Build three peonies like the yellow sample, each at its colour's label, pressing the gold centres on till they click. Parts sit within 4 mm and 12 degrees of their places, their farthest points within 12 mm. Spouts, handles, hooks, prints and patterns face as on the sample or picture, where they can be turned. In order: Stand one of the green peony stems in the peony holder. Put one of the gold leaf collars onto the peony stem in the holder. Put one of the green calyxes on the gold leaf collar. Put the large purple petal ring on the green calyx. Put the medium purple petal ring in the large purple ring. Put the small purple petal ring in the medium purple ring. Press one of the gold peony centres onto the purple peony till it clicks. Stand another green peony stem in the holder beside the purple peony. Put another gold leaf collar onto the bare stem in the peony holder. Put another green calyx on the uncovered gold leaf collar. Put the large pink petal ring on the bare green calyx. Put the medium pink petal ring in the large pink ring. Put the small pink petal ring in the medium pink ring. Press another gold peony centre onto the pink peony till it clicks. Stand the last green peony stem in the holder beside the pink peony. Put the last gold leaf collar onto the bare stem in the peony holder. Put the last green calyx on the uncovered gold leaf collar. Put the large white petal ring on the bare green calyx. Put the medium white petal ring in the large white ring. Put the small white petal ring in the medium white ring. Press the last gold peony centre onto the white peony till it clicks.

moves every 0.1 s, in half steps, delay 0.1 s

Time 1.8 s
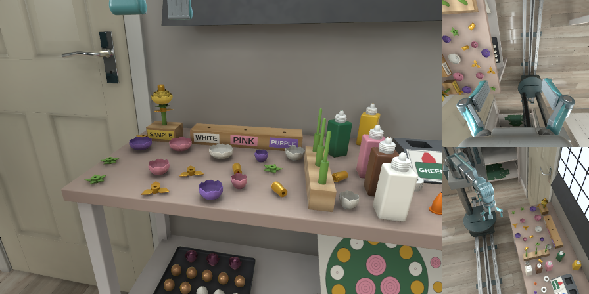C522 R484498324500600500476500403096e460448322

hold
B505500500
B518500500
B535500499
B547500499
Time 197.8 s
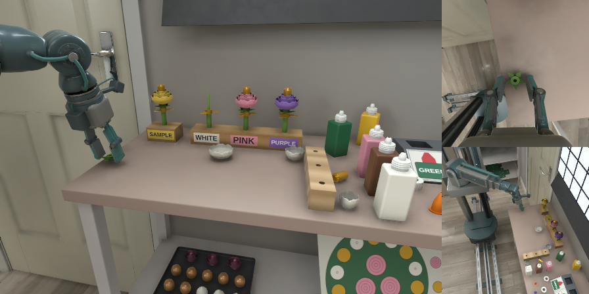C522 R436561399509597525594500467041e413504369

R590422548500482500500
R604424558500478500500
R612428561500476500500
R614430563500476500500
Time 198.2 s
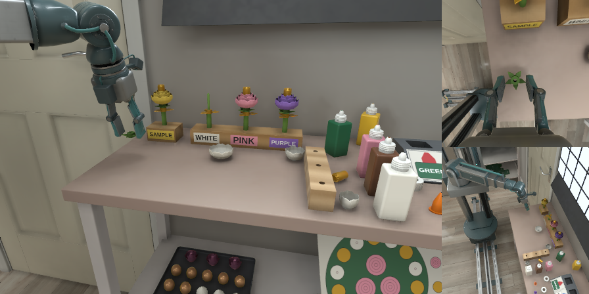C522 R451549407506597525597500477041e428494377

R615432561500474500500
R615432561500474500500
R615432561502476499500
R616432563502476499500
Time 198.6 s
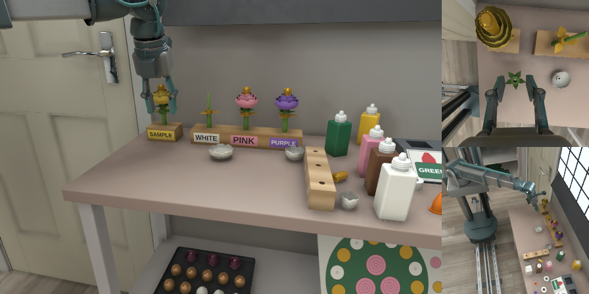C522 R469538417502597525600500491041e448485387

R614436563502476499500
R609444561500476500500
R592466550500480500500
R570486537500486500500
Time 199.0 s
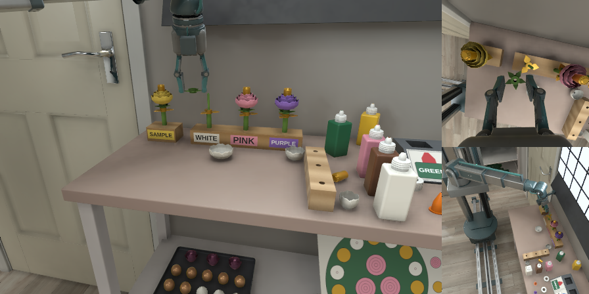C522 R486529426499597526600500503041e467477397

R541502523
R521508511500496500500
hold
hold
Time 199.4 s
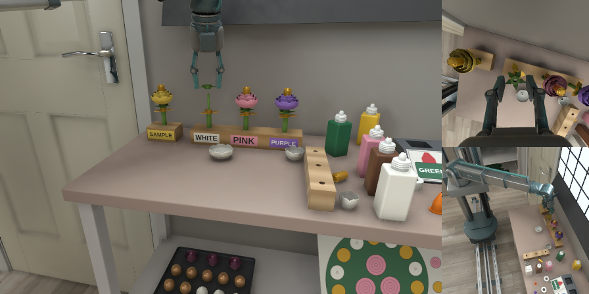C522 R492530429498597526600500507041e473477400

hold
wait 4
R500508500
R499520498
R500536497
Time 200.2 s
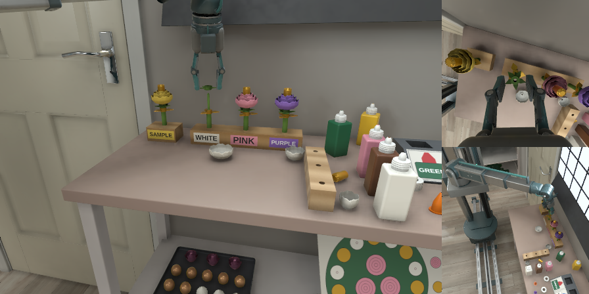C522 R492531429498597526600500507041e473478400

R500550497500502500500
R500558500502504499500
R500560500502506499500
R500548500500506500500
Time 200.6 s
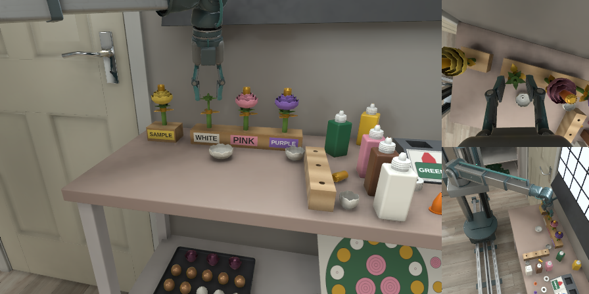C522 R492539429498597526600500506041e472486399

R500530500
hold
hold
R500502500
